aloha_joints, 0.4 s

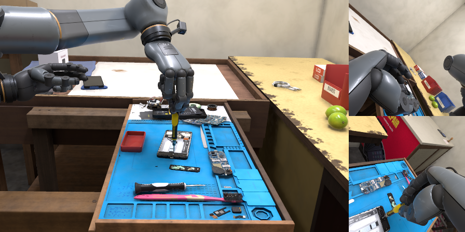R joints 81 12 -58 34 37 -107 112, 725 -150 126, -2 -2 -100, 12 -99 2, 3, tips 17 35 123, 24 57 124, 6 54 124, -14 43 56. L joints 121 14 -127 114 -145 100 60, 549 23 160, 89 -45 -2, -45 -89 -5, 43, tips 17 -17 124, 26 -76 125, 6 -76 125, -13 -40 67. Torso joints 497. Camera 451 -746 353, 39 85 -36, 91 -40 3
[2.114, 0.251, -2.215, 1.986, -2.535, 1.752, 1.044, 0.45, 0.017, -0.017, 0.124, 0.026, -0.076, 0.125, 0.006, -0.076, 0.125, -0.013, -0.040, 0.067, 1.416, 0.201, -1.018, 0.585, 0.653, -1.876, 1.959, 0.04, 0.017, 0.035, 0.123, 0.024, 0.057, 0.124, 0.006, 0.054, 0.124, -0.014, 0.043, 0.056, 0.497]

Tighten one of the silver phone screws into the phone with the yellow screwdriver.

[2.117, 0.253, -2.213, 1.988, -2.533, 1.751, 1.042, 0.45, 0.017, -0.017, 0.124, 0.026, -0.076, 0.125, 0.006, -0.076, 0.125, -0.013, -0.040, 0.066, 1.293, 0.319, -0.916, 0.888, 0.521, -1.887, 1.811, 0.00, 0.018, 0.047, 0.119, 0.024, 0.050, 0.122, 0.006, 0.049, 0.122, -0.014, 0.043, 0.056, 0.496]
